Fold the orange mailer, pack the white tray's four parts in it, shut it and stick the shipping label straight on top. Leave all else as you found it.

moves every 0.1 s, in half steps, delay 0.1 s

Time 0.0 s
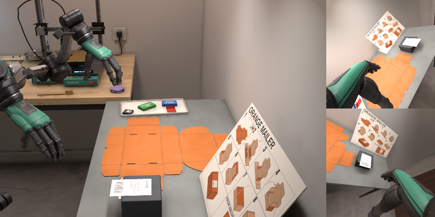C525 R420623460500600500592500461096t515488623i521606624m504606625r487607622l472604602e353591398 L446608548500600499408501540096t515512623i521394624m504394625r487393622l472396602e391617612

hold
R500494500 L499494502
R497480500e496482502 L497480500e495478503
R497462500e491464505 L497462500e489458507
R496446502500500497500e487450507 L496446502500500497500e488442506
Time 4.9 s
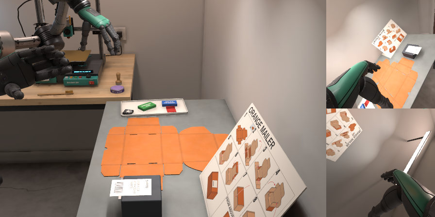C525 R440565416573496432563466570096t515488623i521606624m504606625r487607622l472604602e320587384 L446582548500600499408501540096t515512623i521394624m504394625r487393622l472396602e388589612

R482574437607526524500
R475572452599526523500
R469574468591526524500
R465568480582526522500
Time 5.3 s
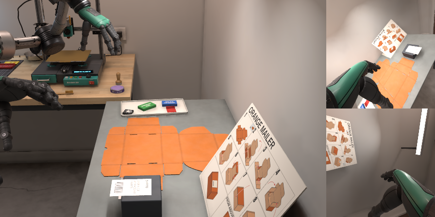C525 R436581406560549437577444529096t515488623i521606624m504606625r487607622l472604602e319590384 L446582548500600499408500540096t515512623i521394624m504394625r487393622l472396602e389589612

R463562491575524521500
R463556498565522521500
R463548504558522521500
R465540508549520519500
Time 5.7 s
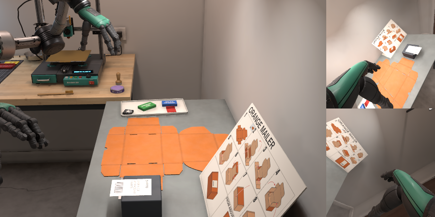C525 R427596406539586466587454484096t515488623i521606624m504606625r487607622l472604602e317592384 L446582548500600499408500540096t515512623i521394624m504394625r487393622l472396602e389589612

R470532509540516517500
R473524509532512515500
R478518508526510513500
R482512506518508509500
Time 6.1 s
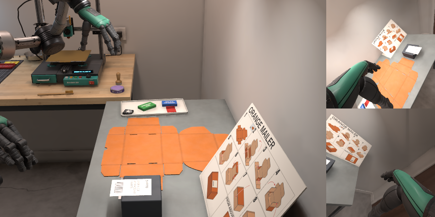C525 R421602408528595484589468467096t515488623i521606624m504606625r487607622l472604602e316593384 L446582548500600499408500540096t515512623i521394624m504394625r487393622l472396602e389589612

R489508504511506506500
hold
hold
hold
L501500498
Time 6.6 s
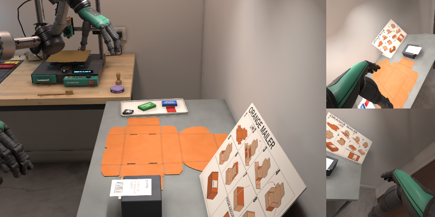C525 R419603409524597490589474462096t515488623i521606624m504606625r487607622l472604602e316593384 L446582548500600499408500540096t515512623i521394624m504394625r487393622l472396602e389589612

L506506492498498499500
L516516477497496498500
L529532454497494495500e519514479
Re502506501 L539544432496492492500e527518470
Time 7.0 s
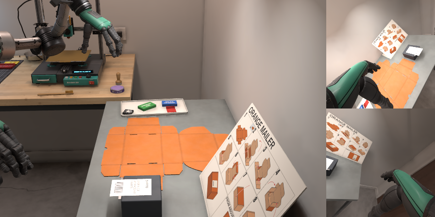C525 R419603409524597489589474462096t515488623i521606624m504606625r487607622l472604602e316593384 L448584545501600498408502538096t515512623i521394624m504394625r487393622l472396602e390590611

L544554410494492488500e533520462
L540558392494496485500e537524453
R500498500 L532554380494500482500e538520449
L519548377493502479500e537516447
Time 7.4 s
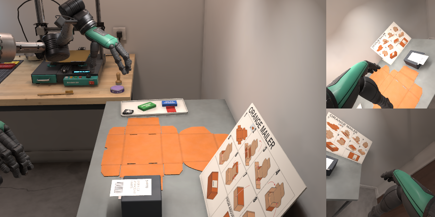C525 R419603409524597489589474462096t515488623i521606624m504606625r487607622l472604602e316594384 L457595526509599495407511535096t515512623i521394624m504394625r487393622l472396602e396594603

L507540385493504479500e530512452
L499532402494506482500e524508460
L495520429496506486500e517504470
L496512461e510504485
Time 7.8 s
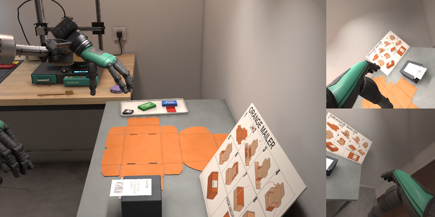C525 R420603409524597489589474462096t515488623i521606624m504606625r487607622l472604602e316594384 L459602504521597491410523537096t515512623i521394624m504394625r487393622l472396602e403597593

L498502486498502496500
hold
hold
hold
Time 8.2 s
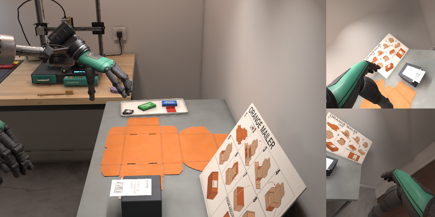C525 R419603409524597489589474462096t515488623i521606624m504606625r487607622l472604602e316594384 L459603501524597490411526538096t515512623i521394624m504394625r487393622l472396602e404597591

B501501501
B504508508
L500500500 B509519520
B515533533
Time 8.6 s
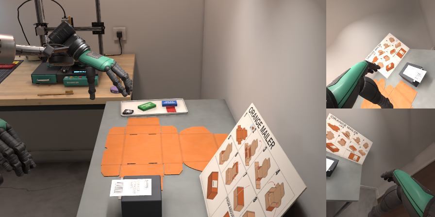C525 R421603411524596490589474463096t515488623i521606624m504606625r487607622l472604602e318594385 L459603503524597491411526537096t515512623i521394624m504394625r487393622l472396602e404597592

B519544543
B523553551
B525558557
B526561561
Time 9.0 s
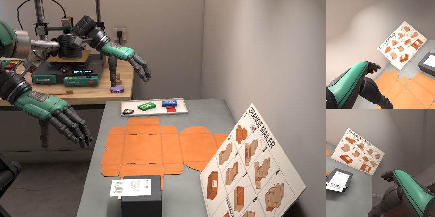C525 R452603445525597494594474477096t515488623i521606624m504606625r487607622l472604602e354594404 L476603542525597494406526523096t515512623i521394624m504394625r487393622l472396602e408597622

B525560560
B524557557
B522551551
B519542542
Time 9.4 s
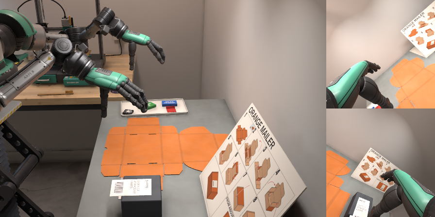C525 R479603487526597497596474492096t515488623i521606624m504606625r487607622l472604602e388594430 L486604587526597498404526508096t515512623i521394624m504394625r487393622l472396602e405597654

B514531531
B508518519
hold
hold
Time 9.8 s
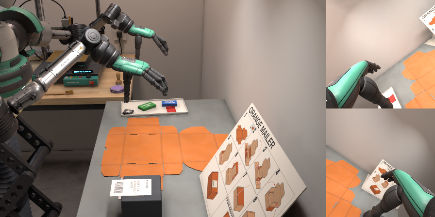C525 R487603504526597499597474499096t515488623i521606624m504606625r487607622l472604602e400594441 L488604604526597499403526501096t515512623i521394624m504394625r487393622l472396602e403597666

hold
hold
hold
hold
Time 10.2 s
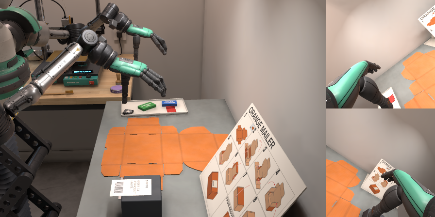C525 R486603502526597499596474498096t515488623i521606624m504606625r487607622l472604602e399594441 L488603602526597500403526502096t515512623i521394624m504394625r487393622l472396602e403597666

hold
hold
hold
hold
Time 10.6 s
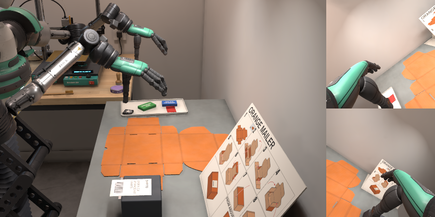C525 R486603503526597499597474498096t515488623i521606624m504606625r487607622l472604602e400594441 L488603603526597499403526502096t515512623i521394624m504394625r487393622l472396602e403597666

hold
Lt511493502i500495498m500498500
Lt543468499i502485493m500490498r499495498l499499499
Lt559437483i504471481m500476494r498486495l496494496
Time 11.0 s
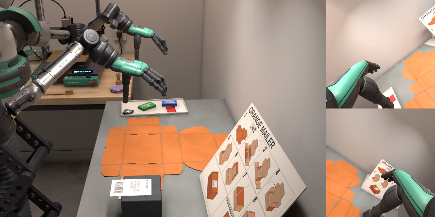C525 R486603503526597499597474498096t515488623i521606624m504606625r487607622l472604602e400594441 L488603603526597499403526502096t523508625i521391623m504392625r487393621l472396602e403597666

Lt543416463i505472479m500462483r497473485l492487490
Lt498416454i504476478m500467480r496471481l491485487
Lt482447469i502488488m500484488l493488488
Lt481476486m501492492r498490491
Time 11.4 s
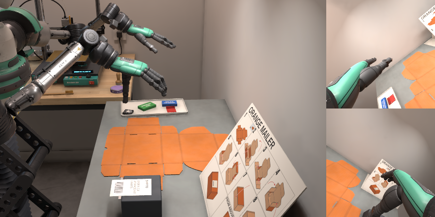C525 R486603503526597499597474498096t515488623i521606624m504606625r487607622l472604602e400594441 L488603603526597500403526502035t567404579i526358599m504351606r483360602l463383592e403597666

Lt490493497r499496495l497496495
Lt494496499m500497497l498497496
Rt511507502i500505498m500502500 Ll499497496
Rt543533499i502515493m500510498r499506498l499501499 Li500499499
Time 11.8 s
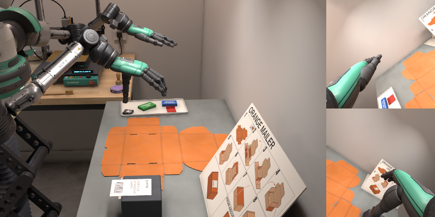C525 R486603503526597499597474498096t518489624i521607624m504607625r487607622l472604602e400594441 L488603603526597499403526502029t556397575i526358600m504347602r482356598l461381590e403597666

Rt559563483i504529481m500522494r498514495l496506496 Lt501500500i500498497
Rt543584463i505528479m500534486r497527485l492513490 Lt501500499i500499498
Rt498584454i504524478m500531483r496529481l491515487 Lt501500499
Rt482553469i502512488m501519487l493512488 Lt501500499i500498497
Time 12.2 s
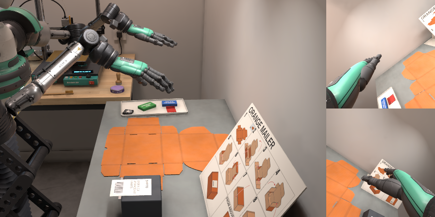C525 R486603503526597499597474498047t579578589i526638604m504642612r484634608l465615595e400594441 L488603603526597499403526502029t557397575i526360601m504347602r482356597l461381590e403597666

Rm501511490r498509491 Lt499499500
Rt488507497m500506494r499504495l497504495
R500504500t494504498l498503496 L498502499i501497496
R495544496500498513500l499503496 L488544498500498513500t497499500
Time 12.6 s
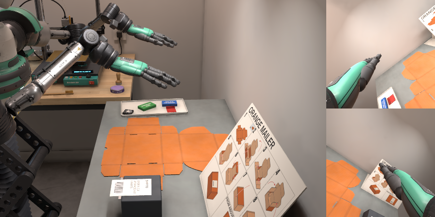C525 R486603503526597499596474498030t557603575i526642600m504653602r482644598l461619590e400594441 L488603603526597499403526502028t556396574i526360601m504347602r482356597l461381590e403597666

R490598490500498526500t499501499i500501499 L478596495500498526500
R488634486500498536500i500502497 L473632496500498536500t501500500
R487642487500496538500i500501498 L471640495500496538500
R487638487501496537500 L471638495500496536500t501500500
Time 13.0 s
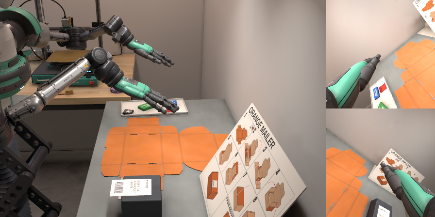C525 R483627500505600499600495500028t556604574i526641600m504654602r482645597l461619590e398599441 L482627602504600500400504500028t556396574i527360601m504347602r482356597l461381590e402603665

R486636489501496534500i501502497e498526509 L471634495501496534500t501500500e495530491
R489628491500498526500 L475628496502498527500
R492622494501498518500 L481620498499498520500t499500500
R495616496500498510500i500503496 L490616500
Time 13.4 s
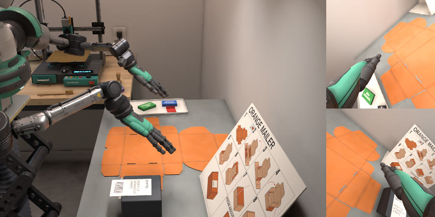C525 R480654499485599500599515502028t556604574i527640601m504654602r482645597l461619590e398606443 L476653601484599500401484498028t556396574i527360601m504347602r482356597l461380589e400610663

R497606498499500504500 L496608499499500504500
R498572499 L497574500l499497497
R499532502 L500530500
R500502500
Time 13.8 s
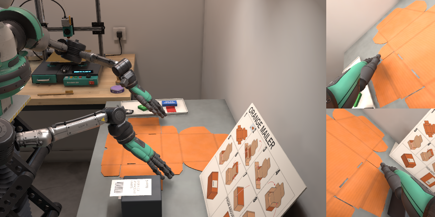C525 R480669498482598499598518502028t556604574i526640601m504654602r482645597l461619590e397610445 L476669601482598499402482498028t555396574i527359601m504347602r482356597l461379588e399614661

Ll500498497
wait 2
Ll499497496
R500498500 L502498501l499497496
hold
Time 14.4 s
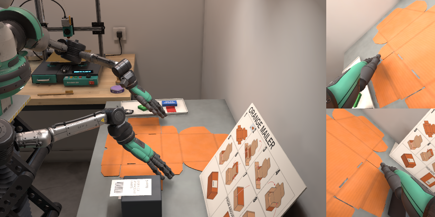C525 R480669498483598499598517502028t556604574i526640601m504654602r482645597l461619590e397611445 L476669601482598499402482498028t555396574i527359601m504347602r482356597l461379587e399614661

R500498500
hold
Ll500499498
R500506500 L498506499l499498497
R499520502 L497520500l499498498
R496536502 L497534500l499497497
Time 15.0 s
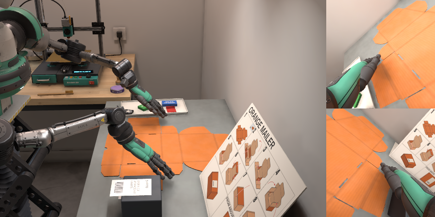C525 R480670498483598499598517502028t556604574i526640601m504654602r482645597l461619590e397611446 L476669601482598499402482498028t555396574i527359601m504347602r482356597l460378587e398615661

R496542502 L499540502
R492536501 L494536501l500499498
R482520501 L484520500
R467510499m501498502 L470506499
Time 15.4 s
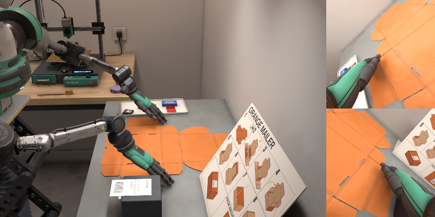C525 R479676499483599499599517502029t556604574i526640601m504655600r482645597l461619590e396613446 L475676601482598499402482498028t555396574i527359601m504346601r482356597l460377585e398617660

R460506499e481490479 L462502500l500499498e484490520
R450504498i500502496m501496505 L452502500
R436504497 L439502500502500501500m501503504
R424504499i501503496m500495506 L427500498
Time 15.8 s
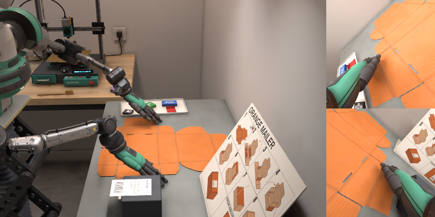C525 R471677498484599499599516502030t556604574i526642599m504657598r482645597l461619590e390611441 L467677601483599499401483498029t555396574i527359600m504344599r482356597l460378587e392615665

R419502499i501502495m500494507 L423500497i500497496
R418502496i501502495m500494508 L423500497m500504504
R418502496i500499501m500493508 L424502499m500504504
R420504498i500500501m500494507 L424502499m500504504
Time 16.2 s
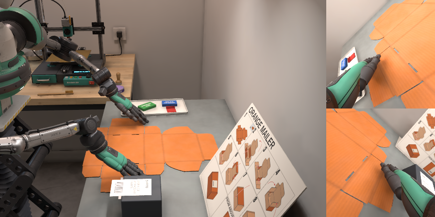C525 R456677498485599499599515502031t556604574i527644595m505656599r482645597l461619590e381607435 L452676600484599500401484498029t555396574i526358599m505346601r482356597l461378587e385612670

R419504499m500495506 L422502499
R430504498m500494507 L432502499i500498496
R457504499 L460502499i500498496
R483504499501500506500m500494507 L487502500500500503500i501497495
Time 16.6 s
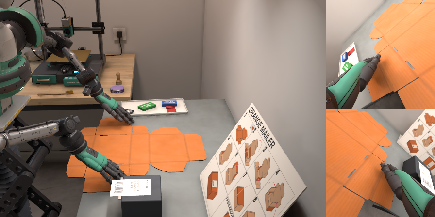C525 R443677498485599499599515502031t556604574i527643597m505656600r482645597l461620589e375603432 L439676600484599499401484498029t555396574i526358599m505346601r482356597l461378587e380610674

Rl499503497 Li501497495
Rm500493507 Li501497495m499504504
R493494505500496503500 L510496503497504500500i500499497
R482468516504484498500m500492508l500502497 L536480513495518493500i500500499
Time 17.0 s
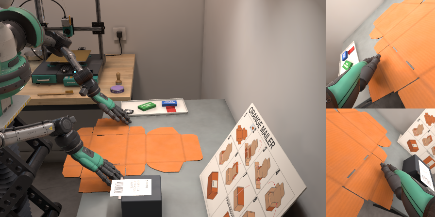C525 R441677498485599499599515503030t556604574i527643597m504655600r482645597l460621587e374602431 L437676600484599500401484498029t555396574i527358598m504347602r482356597l461378587e379609674

R469456532508470493500m500492507 L564476523492532488500i500498498
R453476547511456486500m500500501 L583494531488546483500i500499499m500499499
R435506558512448482500m500504496l499503496 L588518534485554478500m501497497
R429520561515444478500m500505495l499503496 L590530538483556476500i500499498
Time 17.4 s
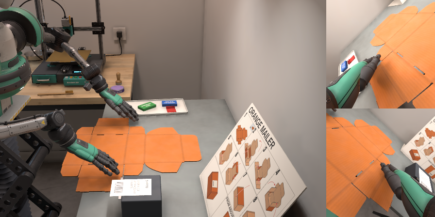C525 R436671503490600501597509522027t556604574i527643597m504648608r482645597l461621588e370598429 L448674604491600497402491518027t555396574i527358599m504350605r482356597l461378587e378604676

R434520557513446480500m500504496 L584528536483552476500e517490498
R447516544512456484500l500501498 L572522532486542479500i500499499e525492494
R458514536510466487500l499502497 L560518525488534483500i500500499
R462512531509470489500l499502498 L551516520491530485500i500499499
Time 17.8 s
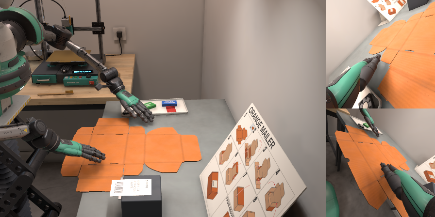C525 R423675515502600508583493556030t556604574i527643597m504654602r482645597l461622587e365595428 L465679610504599488415510552028t555396574i527359600m505347602r482356597l460378587e381602676

R462512531509470489500 L551516520491530485500i500498498
R460512534510468487500 L552516521491532485500
R460514534508466486500l500501499 L554518522490534484500e518570461
R461516533507468488500 L557518522488534483500
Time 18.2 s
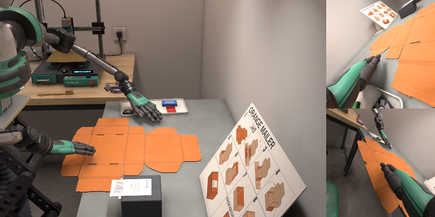C525 R414678523509598517565481574030t556604574i527643597m504654602r482645597l460624585e364597428 L478683615511597480431522569029t555396574i527356597m505347602r482356597l460378587e387610670

R468522528507472491500 L554520522488534483500
R473528524506478492500 L558518523491534483500
R477532520506482492500 L554518522492532484500
R484534513504488495500 L534512515493522489500l499498497
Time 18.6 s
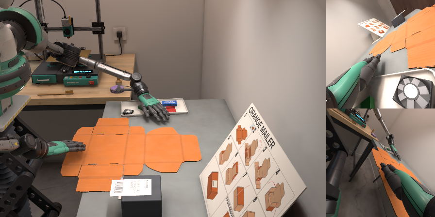C525 R408683529512597523549474583030t556604574i527643597m504654602r482645597l460624584e364602429 L489687620516594469453535581029t555396574i527356597m505347602r482356597l460378587e398621656

R493538505 L513506503l499498498
R499538502 L504504470503504500500l500499498
R498534499m500501499 L505502433503506500500l500498498
R500524497m500500499 L507502411500510500500l500500499
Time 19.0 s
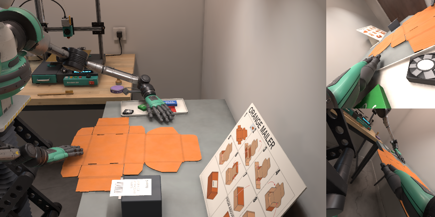C525 R407690530513596525545472585030t556604574i527643597m504655601r482646596l460624584e364607431 L493688616516593466461538584029t555396574i527356597m505347602r482356597l460377585e402622651

Rm500499500r501498502 L508502407500510500500l500501500
Rm500498501r501497503 L508502407500510500500l500501501e522502469
Rr500497503 L508502407500510500500
Rr500498503 L510502408500508500500
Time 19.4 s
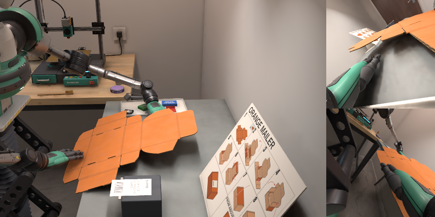C525 R407692530513596525545472585029t556604574i527643597m504652604r483646596l460624584e364608431 L494689600514593465466538586029t555396574i527356597m505347602r482356597l460377585e406624646

R498500499m500502496r500497503 L507504411500508500500
R500478500r500498503 L505500440501506498500
R503452502m500503495 L502500476
R526442518499508502500m500500499 L501500498500500500500
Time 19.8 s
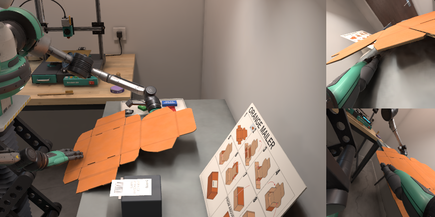C525 R407689530513596525545472585028t556604574i527643597m504651605r483644599l460624584e364605430 L496689582512593465471537588029t555396574i527356597m505347602r482356597l460377585e410624638

R551448538498520503500m500503496r500501499e531514509
R579460558498530503500
R595470563496536502500m500504496r500501498
R589490558497532500500m500503496
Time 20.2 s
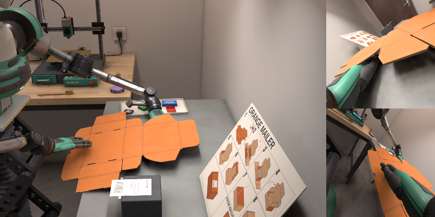C525 R419680538515597521558475577028t556604574i527643597m504651605r483644598l460624584e372613435 L496689583512593464471538588029t555396574i527356597m505347602r482356597l460377585e410624637

R569508548497526500500m500504495
R539528528498516499500m500501498
R517542511m500499500 L497498500
R502550501m500499501
